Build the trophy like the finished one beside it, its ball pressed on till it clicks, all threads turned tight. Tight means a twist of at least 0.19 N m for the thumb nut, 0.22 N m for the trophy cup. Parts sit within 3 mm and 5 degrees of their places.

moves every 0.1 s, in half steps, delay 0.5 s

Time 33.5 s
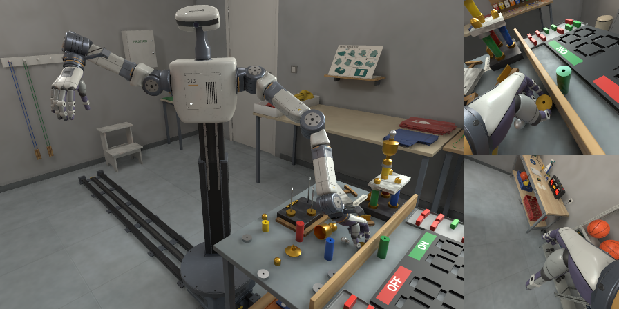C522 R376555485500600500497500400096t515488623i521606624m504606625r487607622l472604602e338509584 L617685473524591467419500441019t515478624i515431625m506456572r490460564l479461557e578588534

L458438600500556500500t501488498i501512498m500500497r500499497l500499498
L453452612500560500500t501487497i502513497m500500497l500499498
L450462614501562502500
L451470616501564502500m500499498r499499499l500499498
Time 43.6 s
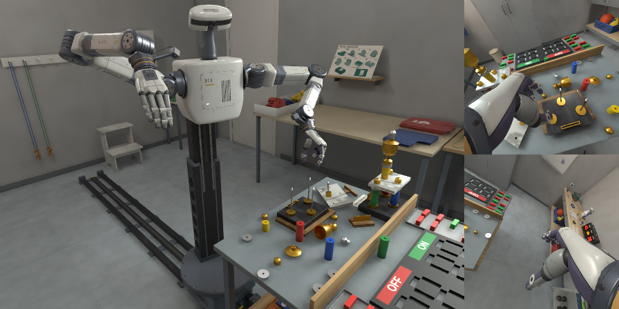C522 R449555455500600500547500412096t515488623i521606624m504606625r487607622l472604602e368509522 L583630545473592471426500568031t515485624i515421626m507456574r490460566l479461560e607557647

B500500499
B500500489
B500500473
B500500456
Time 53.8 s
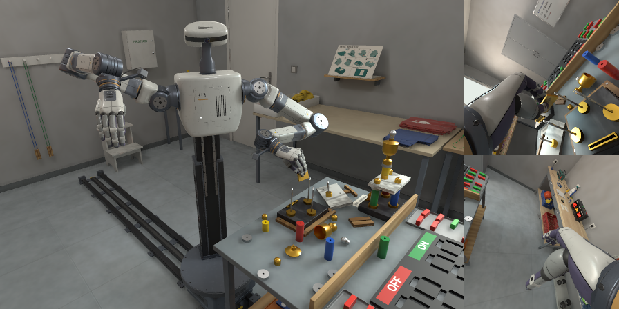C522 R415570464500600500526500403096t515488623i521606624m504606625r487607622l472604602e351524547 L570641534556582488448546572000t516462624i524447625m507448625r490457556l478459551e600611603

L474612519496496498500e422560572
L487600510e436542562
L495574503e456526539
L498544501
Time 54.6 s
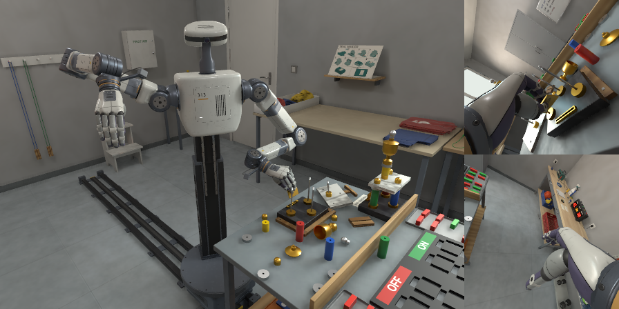C522 R415570464500600500526500403096t515488623i521606624m504606625r487607622l472604602e351524547 L561667540559580488445550567000t516462624i524447625m507448625r490457556l478459551e578632622

L500502500507504496500
L500506500511508491500
L503508501514510488500
L501508502513510490500
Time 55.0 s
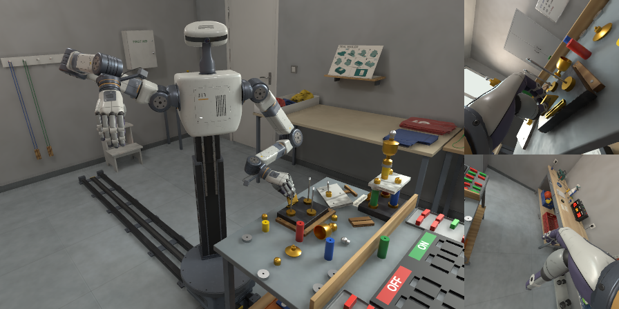C522 R415570463500600500526500403096t515488623i521606624m504606625r487607622l472604602e351524547 L561673540558580488446550567000t516462624i524447625m507449625r490457556l478459551e575634624

L499508503
L497506502502502499500
L496506505
L494506506
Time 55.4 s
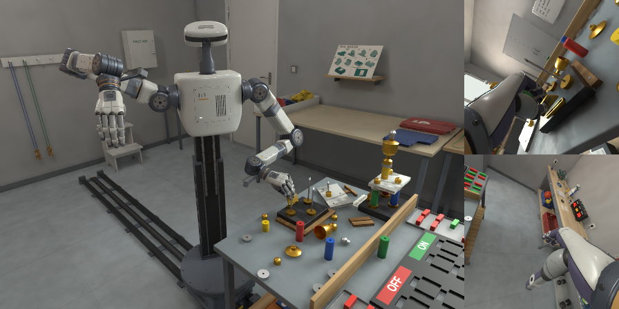C522 R415570464500600500526500403096t515488623i521606624m504606625r487607622l472604602e351524547 L561673541561578490450548572000t516462624i524447625m507449625r490457556l478459551e576634623

L498504501508500507500
L501502495517498513500
L505502488522498518500
L504502486522498522500
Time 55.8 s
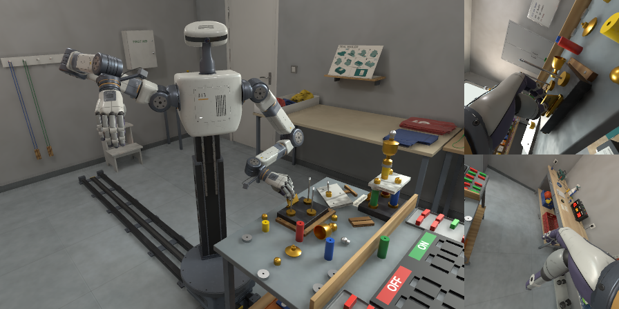C522 R415570464500600500526500403096t515488623i521606624m504606625r487607622l472604602e351524547 L561675541564577491454547576000t516462624i524447625m507449625r490457556l478459551e577633623

L506502487521498529500
L510504490522498534500
L514508492520498535500e526480492
L515510494516498532500e527480494
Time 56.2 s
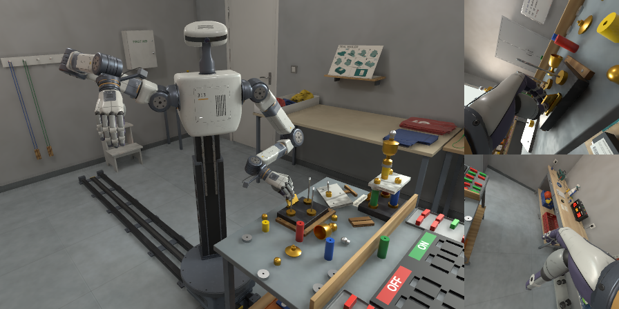C522 R415570464500600500526500403096t515488623i521606624m504606625r487607622l472604602e351524547 L561675541560580495452541578000t516463624i524447625m507450625r490457556l478459551e577633623

L511512496514500524500
L508512498512500516500
hold
L502510503504500502500
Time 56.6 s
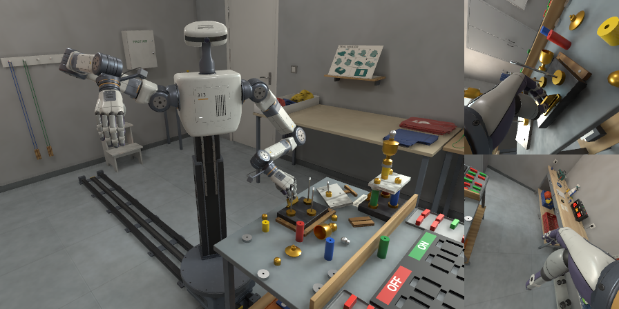C522 R415570464500600500526500403096t515488623i521606624m504606625r487607622l472604602e351524547 L562675539541591511444515582000t515463624i524447625m507450624r490457556l478459551e579632621

hold
hold
L500498504497500495500i499504498m499504498
L499488505491500489500
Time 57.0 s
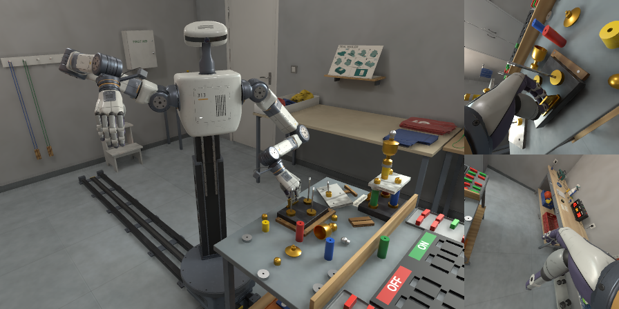C522 R415570464500600500526500403096t515488623i521606624m504606625r487607622l472604602e351524547 L563676538527595519443500582000t515463624i524447625m507450624r490457556l478459551e583629619

L499486505486500480500
L496490505483502475500
L491494505480502472500
L491496505480502472500
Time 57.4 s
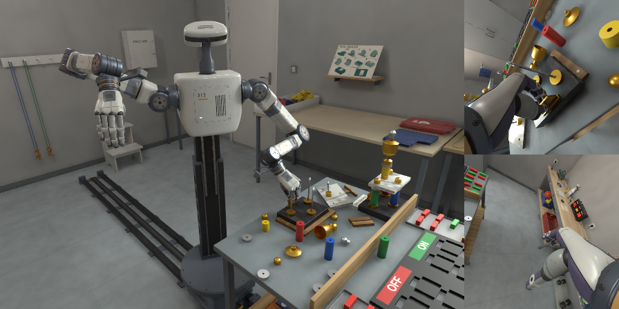C522 R415570464500600500526500403096t515488623i521606624m504606625r487607622l472604602e351524547 L563676538527594519443500582000t515463624i524447625m507450624r490457556l478459551e583629619

L494498506480502472500
L497500506481502474500
L496500505482502476500
L495498503485502481500
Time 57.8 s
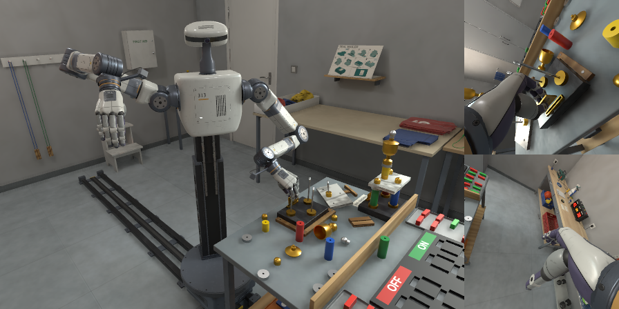C522 R415570464500600500526500403096t515488623i521606624m504606625r487607622l472604602e351524547 L563674539538592511444514582000t515462623i524447625m506448625r490457556l478459551e582630620

L497498502491500489500
L500500500497500495500
hold
L500500500500500500500
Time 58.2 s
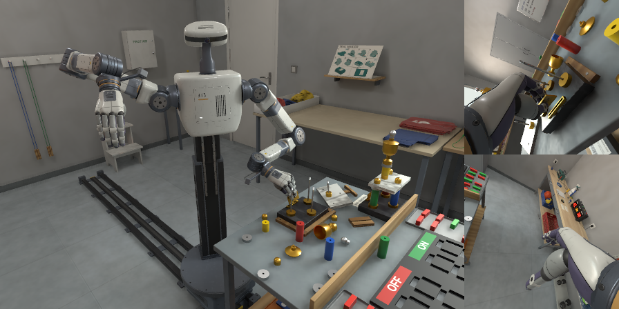C522 R415570464500600500526500403096t515488623i521606624m504606625r487607622l472604602e351524547 L562673540556583497451536579000t515462623i524447625m506448625r490457556l478459551e579632623

hold
L497506502498498497500
L495512503498496492500
L493512504497494490500
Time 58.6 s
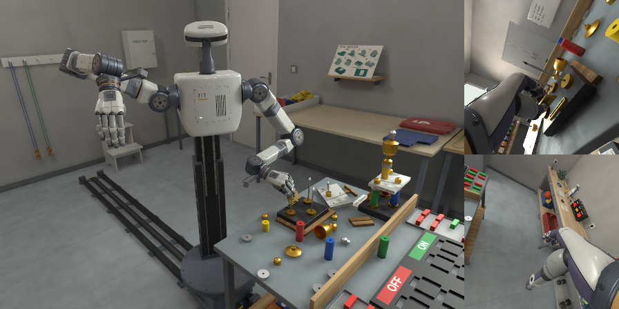C522 R415570464500600500526500403096t515488623i521606624m504606625r487607622l472604602e351524547 L562672540564576491455547576000t515462623i524447625m506448625r490457556l478459551e577633623

L495510503498496492500
L495510503498498497500
L495508503
L496506505e486506512
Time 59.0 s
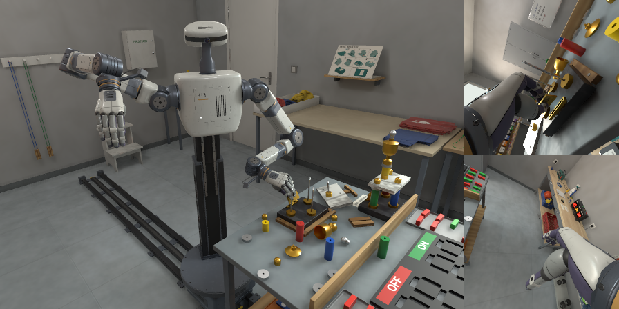C522 R415570464500600500526500403096t515488623i521606624m504606625r487607622l472604602e351524547 L562673540565576491455548576000t515462623i524447625m506448625r490457556l478459551e576633623

L496506505e482506517
L498504501508498507500
L501500495514498513500
L504498491520498519500
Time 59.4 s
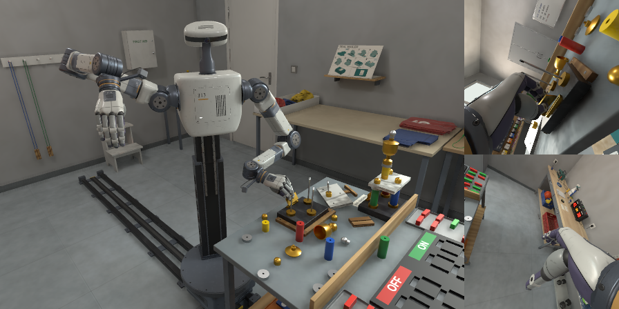C522 R415570464500600500526500403096t515488623i521606624m504606625r487607622l472604602e351524547 L560675541569572491456551573000t515462623i524447625m506448625r490457556l478459551e573636623

L505498488522496522500
L506498487522496527500
L510500490521498532500t500488496i498506498m499507496
L512500493517500534500
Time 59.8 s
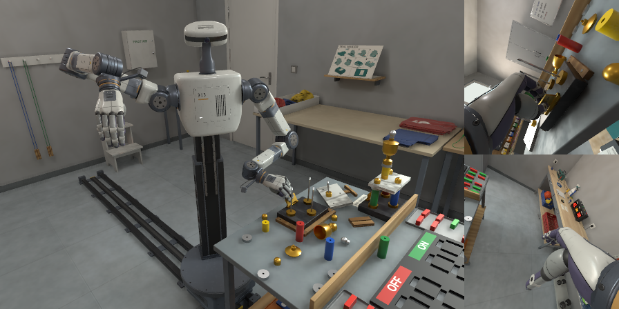C522 R415570464500600500526500403096t515488623i521606624m504606625r487607622l472604602e351524547 L560676541567574494453547575000t515462623i524446625m506448625r490457556l478459551e570637625

L511500496514500533500
L509502495514500524500
L505502497510498513500
L502502499506498506500
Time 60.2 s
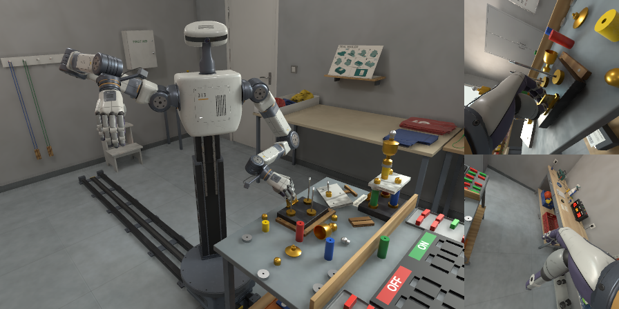C522 R415570464500600500526500403096t515488623i521606624m504606625r487607622l472604602e351524547 L561676540555583507446529579000t515462623i524446625m506448625r490457556l478459551e571637623

hold
hold
hold
Lt501494498i500503499m500503498
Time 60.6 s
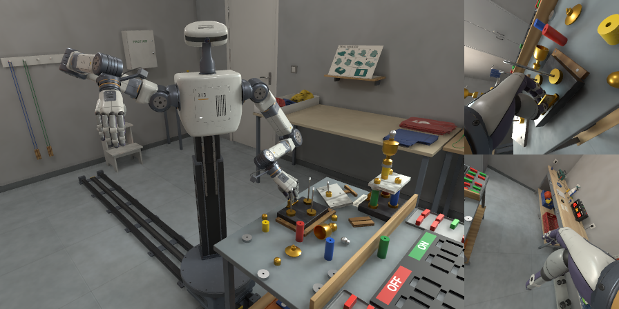C522 R415570464500600500526500403096t515488623i521606624m504606625r487607622l472604602e351524547 L562677539534592518442506581000t514462623i523447625m505448625r490457556l478459551e575635622

Lt499500500i500501500m500501500
Lt500502500i500498500m500498500
L500496500t500504500i500496500m500496500
L500476500t500508500i500490500m500488500r500501502l500501501
L501452497500502500500t500508500m500489500r500503503l501503503e514492488
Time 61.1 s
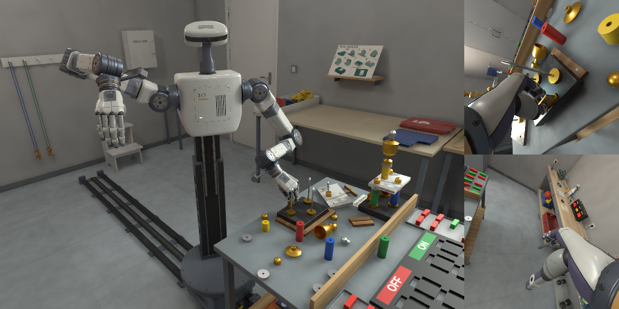C522 R415570464500600500526500403096t515488623i521606624m504606625r487607622l472604602e351524547 L562677539532593519441504581000t514462623i523447625m505448625r490457556l478459551e575635621

L501422495t500504500r500502506l500502505e519490477
L500400488499504503500r500501504l500501503e520492466
L501388474499508505500m501500500r500500503l500500502
L501392458499516510500t501506501i500493500m501494500r500500502l501500502
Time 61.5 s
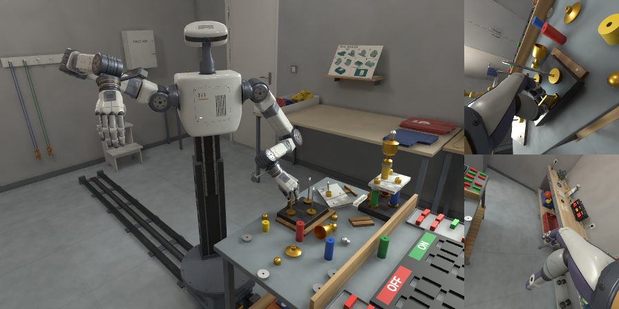C522 R415570464500600500526500403096t515488623i521606624m504606625r487607622l472604602e351524547 L562677539532593519441504581004t514464624i523445625m506446625r490457556l478459551e575635621

L500412431497526515500t501510501i500489500m501490500r500500502
L499444406496534521500r500500502
L502488391496538525500t500506500r500500502l500500502
L501520384494540526500r500500502
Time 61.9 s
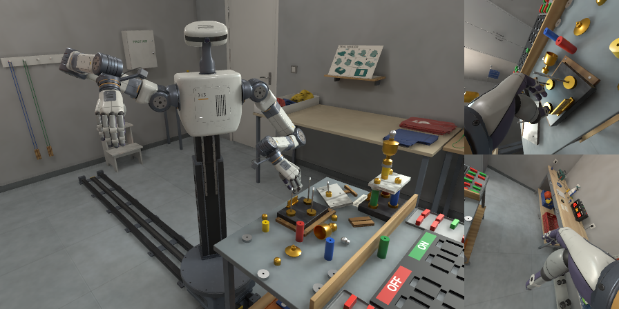C522 R415570464500600500526500403096t515488623i521606624m504606625r487607622l472604602e351524547 L562659537532593518443504582020t514471624i523436625m506435625r490460561l478461555e578633617

L502544386493540527500r500500502l500500502
L501556393492538526500
L500566412494532522500
L500570431494524517500
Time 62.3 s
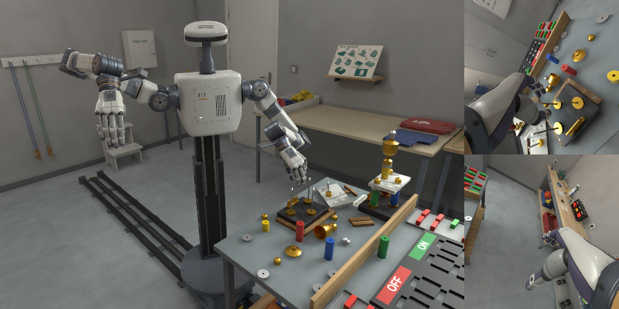C522 R415570464500600500526500403096t515488623i521606624m504606625r487607622l472604602e351524547 L562643521523597510461500592038t515479625i523426625m507426625r490460564l479461557e581632603

L500564459494514510500
L500550484498506504500
L499530498
hold
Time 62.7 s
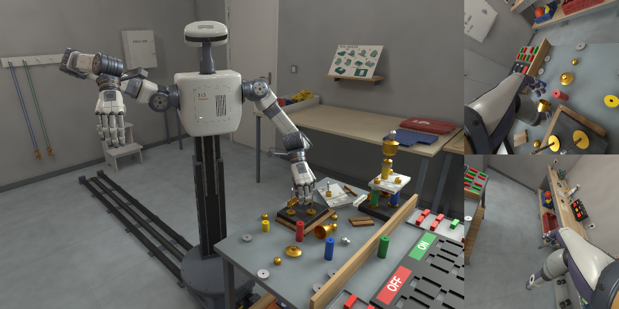C522 R415570464500600500526500403096t515488623i521606624m504606625r487607622l472604602e351524547 L562652497506600503488498599040t515481624i524425625m507426625r490460566l479461559e581631595

hold
hold
L502522499
L500540500
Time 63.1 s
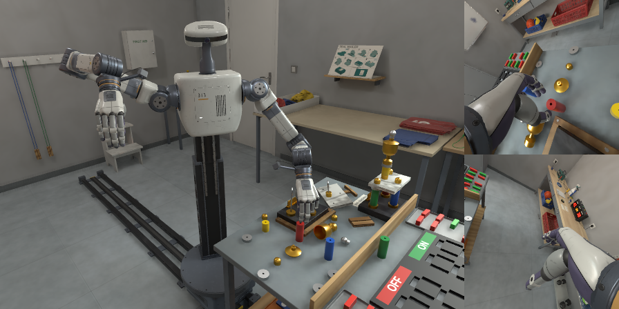C522 R415570463500600500526500403096t515488623i521606624m504606625r487607622l472604602e351524547 L562664489500600501498499600041t515481624i524425625m507426625r490460566l479461559e579632592

L498546501
L499540498t500495500i500504500m500505500
L499528498
L500514500t500495500i500504500m500505500
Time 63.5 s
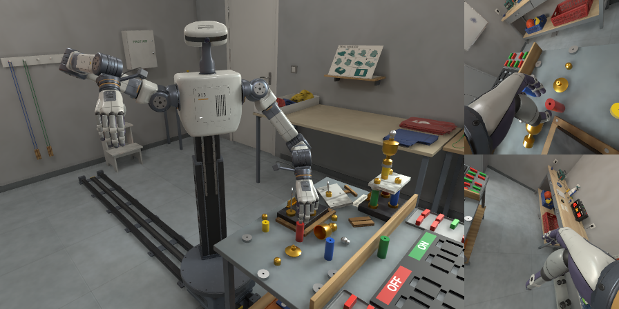C522 R415570464500600500526500403096t515488623i521606624m504606625r487607622l472604602e351524547 L562664489500600500498500600041t515481624i524425625m507426625r490460566l479461559e579632593

Lt500496500i500504500m500505500
Lt500496500i500504500m500505500
Lt500496500i500504500m500505500
Lt500496500i500504500m500505500
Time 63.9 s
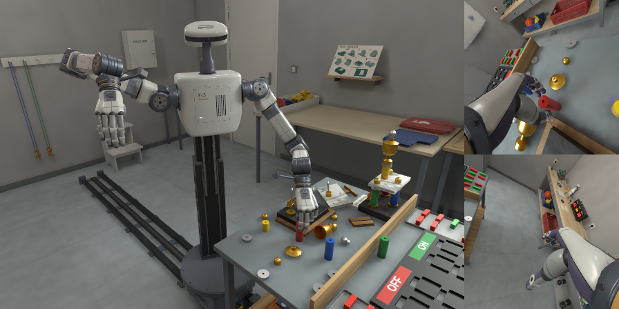C522 R415570464500600500526500403096t515488623i521606624m504606625r487607622l472604602e351524547 L562674489500600500498500600036t515479624i524427625m507428625r490460566l479461559e577634594

Lt499500500i500504500m499500500
Li500505500
L500496500t500494499i500501500m500502499
L500474500t501488497i500502499m500506498r500499498l500499498
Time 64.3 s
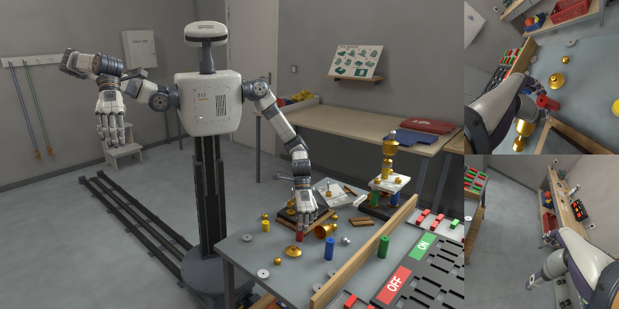C522 R415570464500600500526500403096t515488623i521606624m504606625r487607622l472604602e351524547 L562674489500600500498500600027t515475624i523431625m507433625r490460566l479461559e576635594

L500448500m500505499r500500497l501500497
L503414505498502501500t501492498i499503499
L504392511t501492498i499505498r500500497l501499498
L509378525t501491498m500506498r500500497l501499498
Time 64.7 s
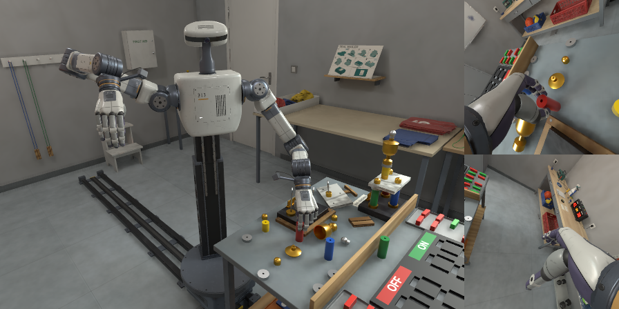C522 R415570464500600500526500403096t515488623i521606624m504606625r487607622l472604602e351524547 L562674489500600500498500600025t514475625i524435626m506435625r490460566l479461559e576635594

L515380538502502499500t501489497i499506498l500500498
L524390558502504499500t501488497i499506499m500507498r500500497l500500498
L530406577501506502500t501486496i499507498m500507497l500500498
L539430597501506502500r500499497l500499498
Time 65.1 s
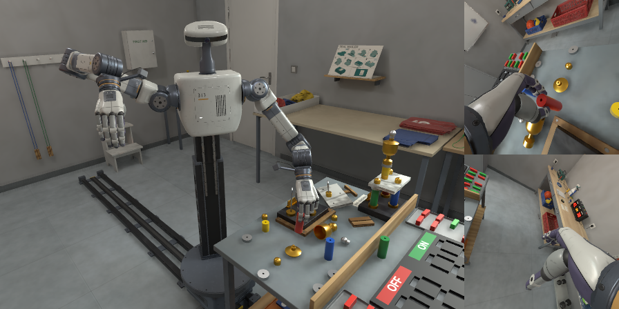C522 R415570463500600500526500403096t515488623i521606624m504606625r487607622l472604602e351524547 L562661490500600499499501600022t515472624i524433625m506436626r490460563l479461557e579632593

L545454610500508500500i499507498l500499498
L546478617502508499500r499499498
L545492615503508501500e502470632
L542500610501506502500r499499499l500499499e472494624
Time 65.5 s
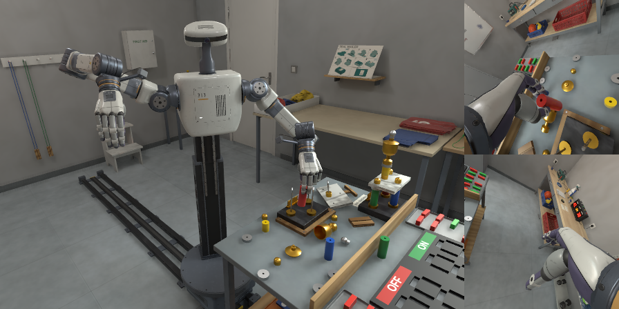C522 R415570463500600500526500403096t515488623i521606624m504606625r487607622l472604602e351524547 L566637500500600499500501600021t516472624i524434625m506437626r490460560l479460554e588625594

L542504605501506502500e452512613
L533510582502506499500
L523514556r500499499
L514514529
